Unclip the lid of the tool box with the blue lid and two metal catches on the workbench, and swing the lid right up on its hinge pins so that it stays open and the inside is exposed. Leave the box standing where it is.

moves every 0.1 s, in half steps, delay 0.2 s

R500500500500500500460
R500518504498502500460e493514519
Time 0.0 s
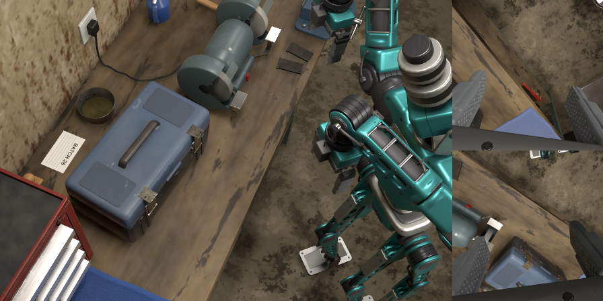C560 R565759471500600500536500407094e602740524 L564778398500600500536500407094e616741349

R503546512492508503460e493532543
R502574522488514503460e501552562
R500590532486518503462
R495596537484522503500
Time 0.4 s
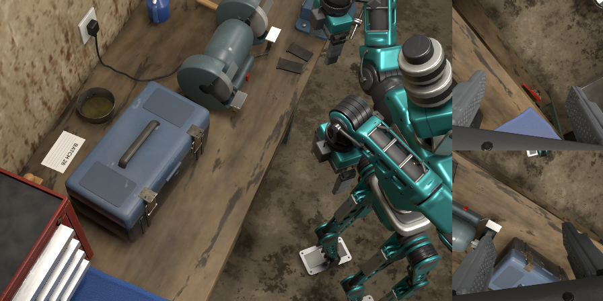C560 R565766472499600496532497405073e601743529 L564778398500600500536500407094e616741349

R489596541484526501500
R481592546484528499500
R474584548486530499500
R471568542490528499500e453630536
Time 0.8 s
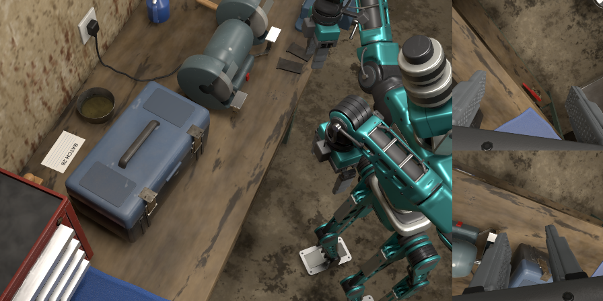C560 R564788481496599485515486402040e599762545 L564778398500600500536500407094e616741349

R472546532494524498500e459598515
R474530526496520496500e486552505
R476526524496518496500e529510508
R468530528496522496500e555488512
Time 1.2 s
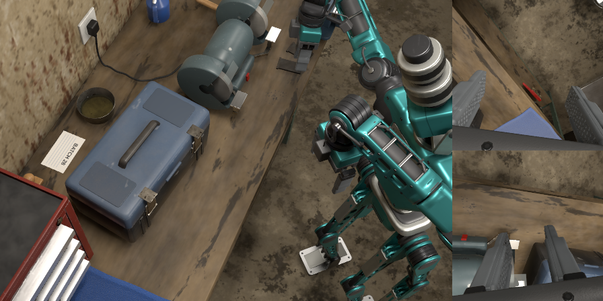C560 R557801489493597478496478403040e590789553 L564778398500600500536500407094e616741348

R453534536496530494500e544480505
R439532537498536494500
R434528531500538494500
R432522523502538494500
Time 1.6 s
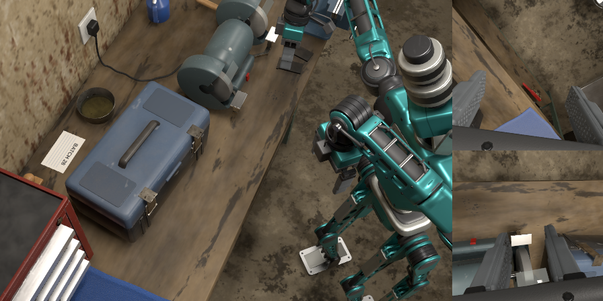C560 R549808496492597476476475406040e598789555 L565778398500600500536500407094e616741349

R429516515501538492500
R436512509504532494500
R452508502504524496500
R464504497504518498500e432558477
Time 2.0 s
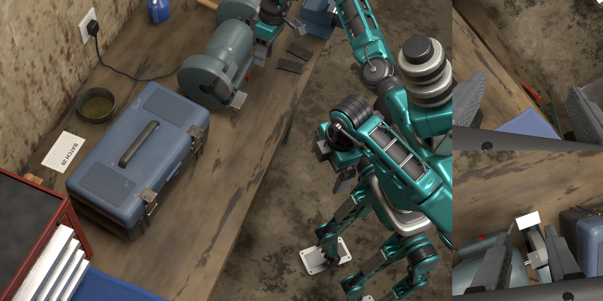C560 R534812500492597479449478417040e591791554 L564778398500600500536500407094e616741349

R468504498504518498500e446544478
R466506497504518498500e460516479 Le500498498
R457506491504520496500e462500479 Le500504500
R451504488506524496500e456494473 Le502504502
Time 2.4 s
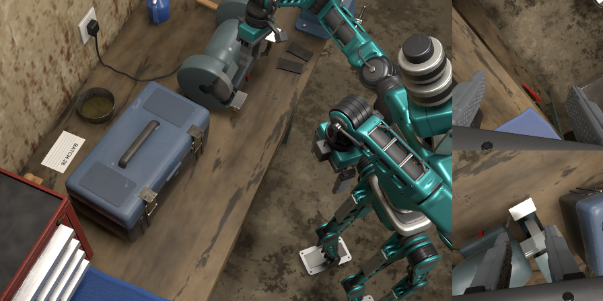C560 R525813500491598483437481425040e576802549 L564778398500600500536500407094e616741348

R443506482508528495500e451488468 Le502500502
R438508475510532495500e449486460
R433512465512536497500e444482452
R431514457512536497500e444474446
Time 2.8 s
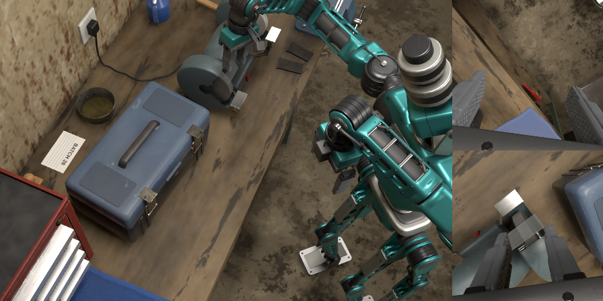C560 R514815497493599489423487438040e567801543 L564778398500600500536500407094e617741349

R430514451512536497500e445470442
R432514445514534497500e447460432
R433520437514534497500e450454424
R435520433514536499500e451458413
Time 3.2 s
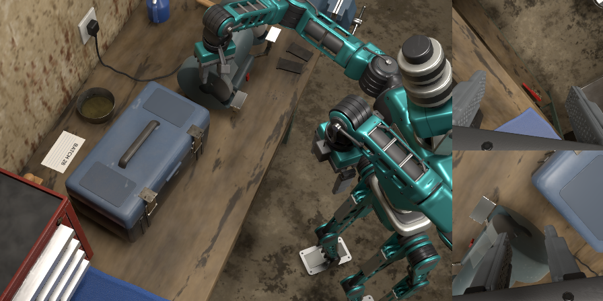C560 R499817487494600500408495460040e554796532 L564778398500600500536500407094e616741349

R436522427514534501500e452466401
R438526420514532501500
R444526422514530501500
R457524433512524499500
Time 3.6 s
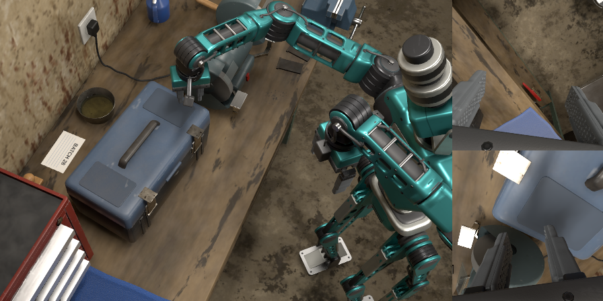C560 R485822472497599513401499485040e543787512 L564778398500600500536500407094e617741349

R472518454508516499500
R488510479
R498506494
hold
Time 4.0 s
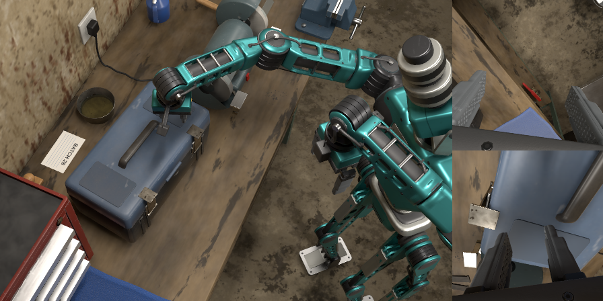C560 R476826460501598522400500502040e537786488 L564778398500600500536500407094e617741349

R500502498
hold
R498512498
R495542492500502500500
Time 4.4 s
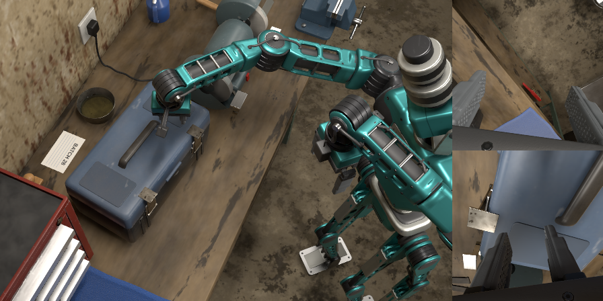C560 R476826460500598521400500501040e537786487 L564778398500600500536500407094e617741349

R495560490500502500539
R498554494
R500532498
R504522498500502500500
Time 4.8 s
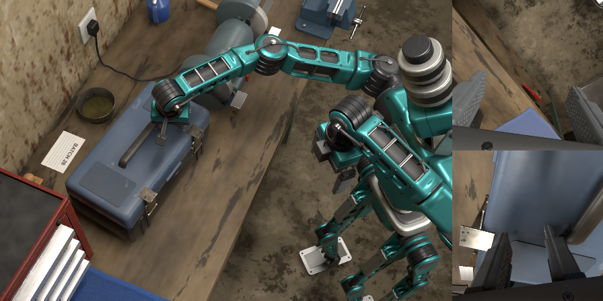C560 R475835458501598521400500502040e536790487 L564778398500600500536500407094e616741349

R510524495500504498500
R508524495502508498500
R506522496502510500500
R502522496500514500500
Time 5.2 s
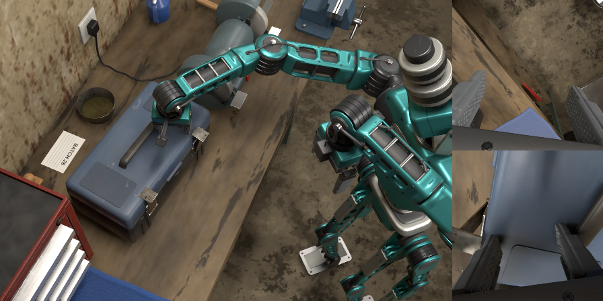C560 R477835458501598520400500506071e536791487 L565778398500600500536500407094e616741349

R500522498500512498500
R498520500500506496500
R498520502
hold
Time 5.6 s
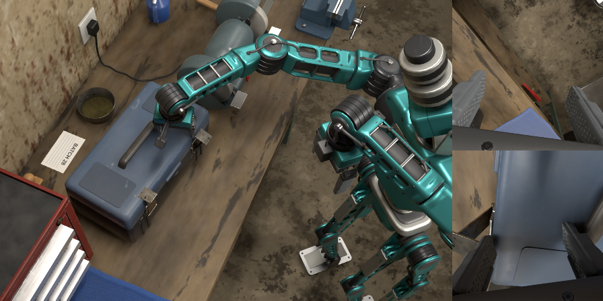C560 R478835457501598521401498514079e536791488 L565778398500600500536500407094e616741349

hold
R510504497503500510462
R525492490506500526500
R547488480505500534500
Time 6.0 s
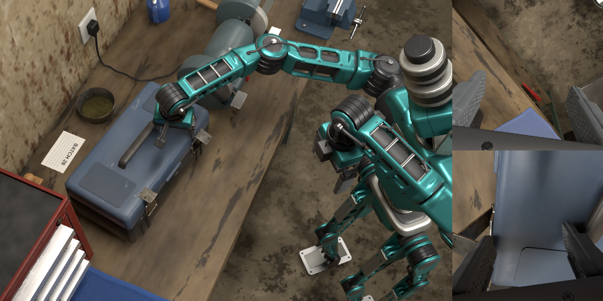C560 R478835457499598521401496515079e536791488 L565778398500600500536500407094e616741349

R566492473505500536500
R572512468505500534500
R568532469504500532500
R556544472504500532500
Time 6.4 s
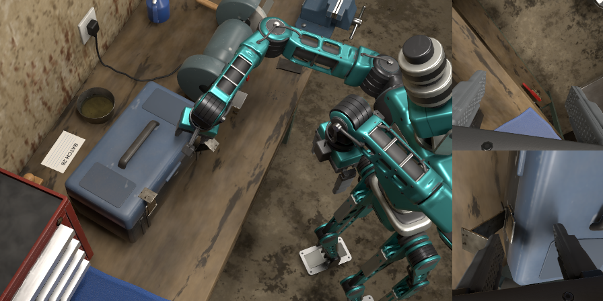C560 R489834452474593525406470514055e539790501 L565778398500600500536500407094e616741349

R540540477504500528500
R519500483499502516500
R497456486492506505500
R479438482482514501500
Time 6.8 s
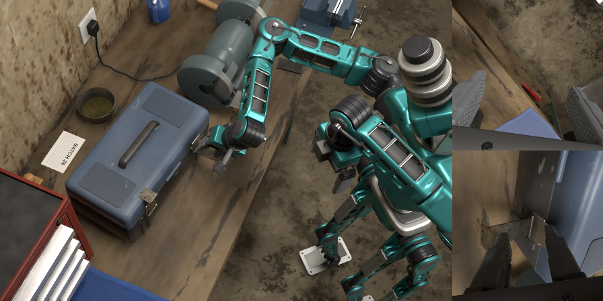C560 R500842446454585528415450513040e539792504 L564778398500600500536500407094e616741349

R470446474474520500500
R460458469472522498500
R453468465472520498500
R449476460470520500500
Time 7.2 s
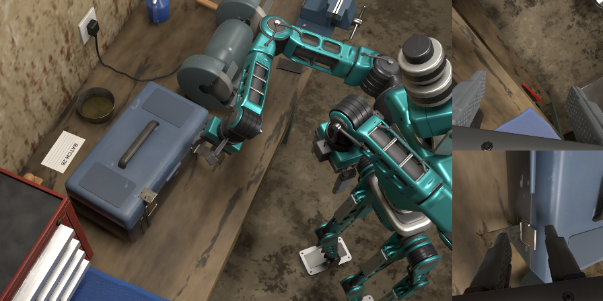C560 R495830441456587520418452530040e539789502 L564778398500600500536500407094e616741349

R445480460470522500500
R443486460472522500500
R443492460472520502500
R441496462470520502500
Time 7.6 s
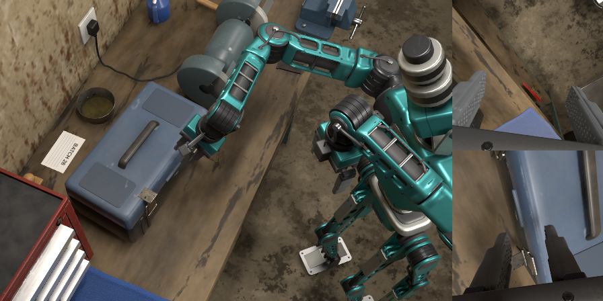C560 R483825433459591507424462553040e538788495 L564778398500600500536500407094e617741349

R439500464470522500500
R437502465472522500500
R437506467472522502500
R436510471472522502500
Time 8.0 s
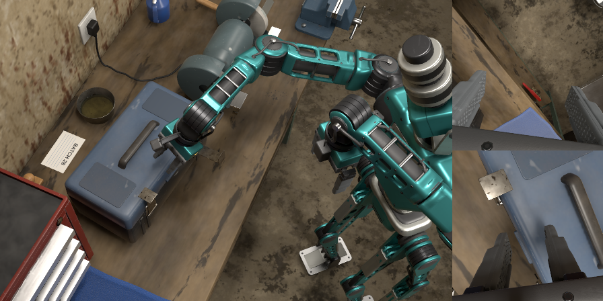C560 R470824425459591493435476572040e536790487 L564778398500600500536500407094e617741349

R434512479472520502500
R443512488474516502500
R458512499480514502500
R476508504490508501500
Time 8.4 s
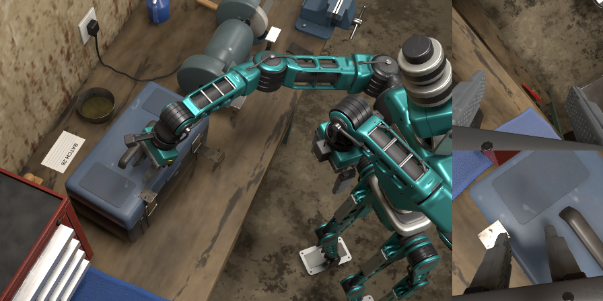C560 R456826419457588481447492585040e536793476 L564778398500600500536500407094e616741349

hold
R498500498500500502500
hold
R500502500
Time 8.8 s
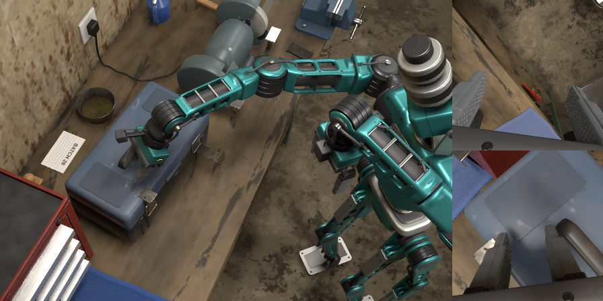C560 R452828419456587477452498588040e536794472 L564778398500600500536500407094e616741349

R500520500
R500540498500500500538
R500546498
R500538498
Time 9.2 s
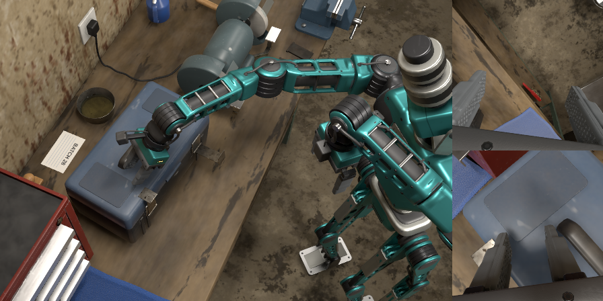C560 R452830419455587478452498588040e536795473 L564778398500600500536500407094e616741349

R504524498500498500500
R511526489
R511526489502492496500
R506526498504488496500
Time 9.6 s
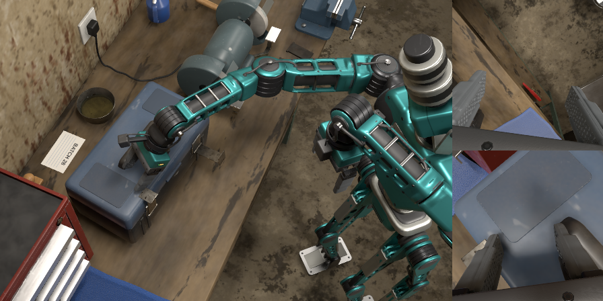C560 R452834419454585475451499587068e535798475 L565778398500600500536500407094e616741349

R506526498504486496500
R506526498504482496500
R506526496
hold
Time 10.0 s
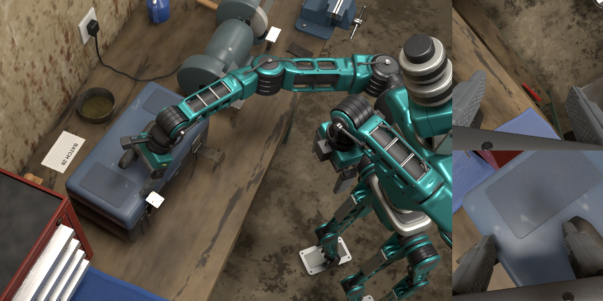C560 R453834418455585473446498584079e535798477 L565778398500600500536500407094e616741349

hold
R517510493516492505461
R535496487529492514500
R552496474533496518500
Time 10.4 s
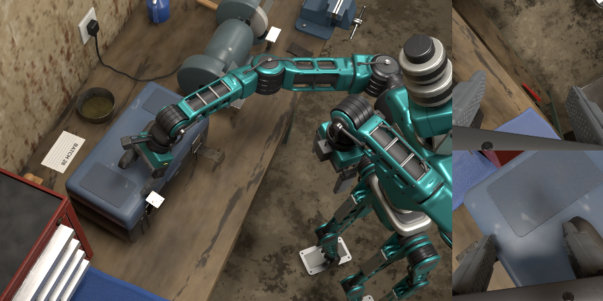C560 R454834418455585473444497583078e535799477 L565778398500600500536500407094e616741349

R561496457532498522500
R565516451532498522500
R559534453530498520500
R549544464525500518500
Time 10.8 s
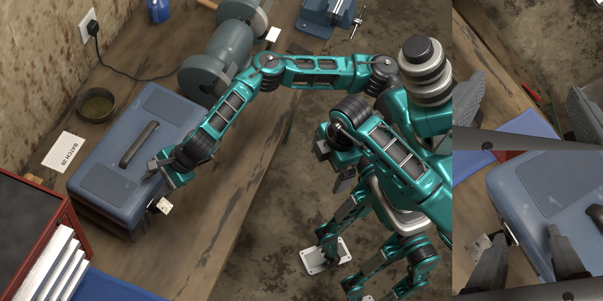C560 R466834411443582493444469577042e535796478 L565778398500600500536500407094e616741349

R536538475521500516500
R523502490519500513500e504490474
R516466501521502512500e506472477
R517450511525504516500e509464481
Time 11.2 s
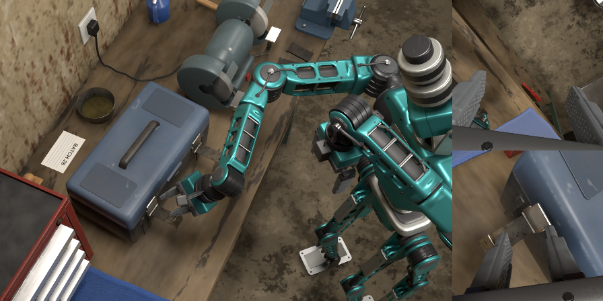C560 R475842404433574507450448569040e536797471 L564778398500600500536500407094e616741349

R524456520529504518488e507470487
R528472532529504518500
R531490540529504518500
R527508544532504520500
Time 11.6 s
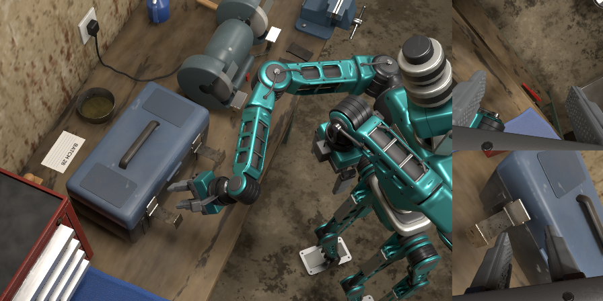C560 R480832407425562522459429558035e537791467 L564778398500600500536500407094e616741349

R521520543532504520500e503492490
R515528539531504518500e505492484
R511530537531506518500e503508482
R505536534530506520500e502520478
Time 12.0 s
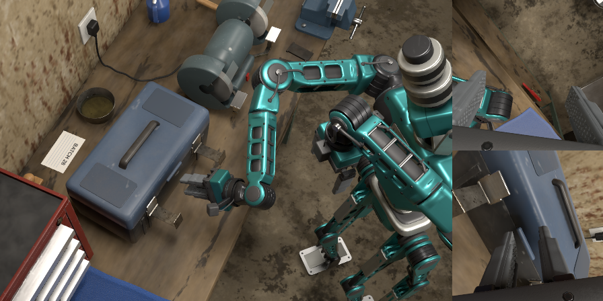C560 R485834417417543537472412540028e538788467 L564778398500600500536500407094e616741349

R498538532530504520500e502526476
R492538529531504518500e502536474
R488536525529504518500
R485530519525504516500
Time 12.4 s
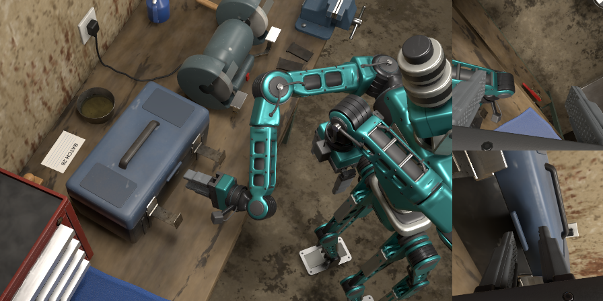C560 R486842424414520547487403519028e538792462 L564778398500600500536500407094e616741349

R487522513519502513500
R492512507511500507500
R498504502
hold
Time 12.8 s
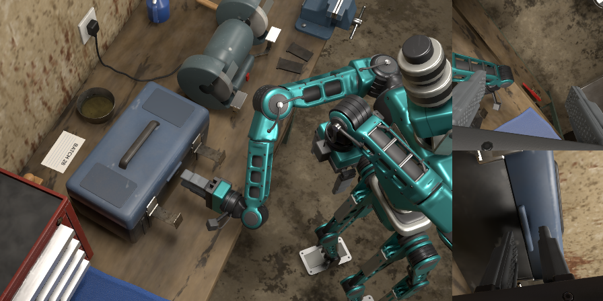C560 R483848428414502551499400502028e539800457 L564778398500600500536500407094e616741349

hold
R481502509
R463500519
R465500521
R477496514
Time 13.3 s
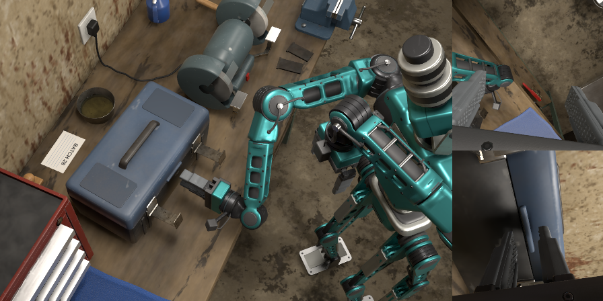C560 R481848429414501551499400501028e539801457 L564778398500600500536500407094e616741349

R488482507
R494470500
R492452497502496502500
R485438491504490504500
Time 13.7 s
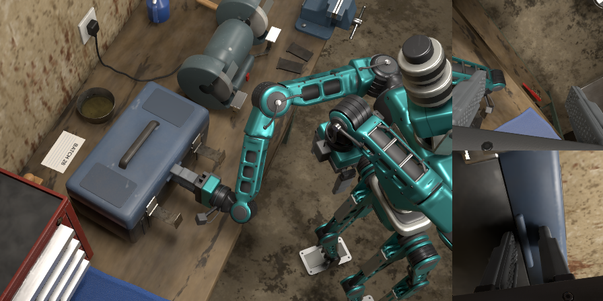C560 R476847432414502551499400501028e538799459 L564778398500600500536500407094e616741349

R482426495504486506500
R480420504505486508500
R473416510503486508500
R467416517505486508500
